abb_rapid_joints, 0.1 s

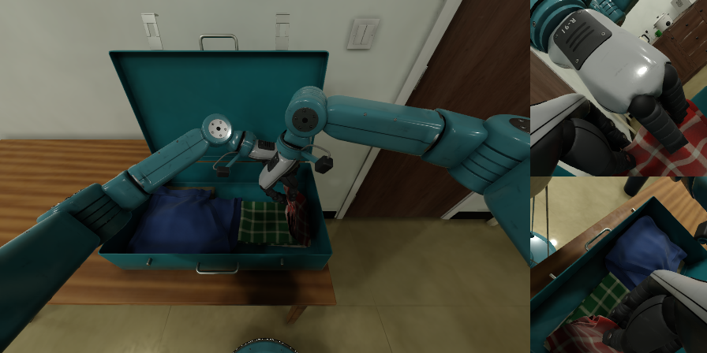R joints 98 23 -86 98 92 -81 -15, 453 -54 184, -1 -40 -92, 0 92 -40, 1, tips 14 35 124, 21 51 125, 4 52 125. L joints 72 17 -60 79 100 -57 -48, 525 -64 185, 0 -41 -91, 0 91 -41, 1, tips 15 -35 125, 21 -50 125, 4 -51 125. Torso joints 259. Base. Head 0 46. Camera 168 0 555, 70 0 -72, 0 -100 0
T_ROB_R: MoveAbsJ [97.5,22.9,-85.9,97.8,92.2,-80.8,-15.0], vmax, fine, tool0;
T_ROB_R: g_MoveTo 1.3;
T_ROB_R: Set_thumb [14.2,35.2,124.1];
T_ROB_R: Set_index [20.8,50.6,125.3];
T_ROB_R: Set_middle [3.7,52.4,124.5];
T_ROB_L: MoveAbsJ [71.5,17.4,-59.6,78.9,100.4,-57.2,-47.7], vmax, fine, tool0;
T_ROB_L: g_MoveTo 0.7;
T_ROB_L: Set_thumb [14.8,-34.5,125.3];
T_ROB_L: Set_index [21.0,-49.8,125.5];
T_ROB_L: Set_middle [3.7,-50.7,125.5];
Set_torso [258.8];
Set_base [0.0,0.0,0.0];
Set_head [0.0,45.7];

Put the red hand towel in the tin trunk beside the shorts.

T_ROB_R: MoveAbsJ [96.2,21.2,-86.6,96.7,90.6,-79.5,-14.4], vmax, fine, tool0;
T_ROB_R: g_MoveTo 0.0;
T_ROB_R: Set_thumb [16.3,45.1,121.2];
T_ROB_R: Set_index [20.9,45.1,122.7];
T_ROB_R: Set_middle [3.9,50.0,123.3];
T_ROB_L: MoveAbsJ [70.1,18.7,-59.4,79.0,100.7,-57.5,-49.5], vmax, fine, tool0;
T_ROB_L: g_MoveTo 0.0;
T_ROB_L: Set_thumb [16.1,-47.9,121.4];
T_ROB_L: Set_index [20.2,-42.5,123.0];
T_ROB_L: Set_middle [4.1,-46.8,123.5];
Set_base [0.0,0.1,0.0];
Set_head [0.0,45.6];
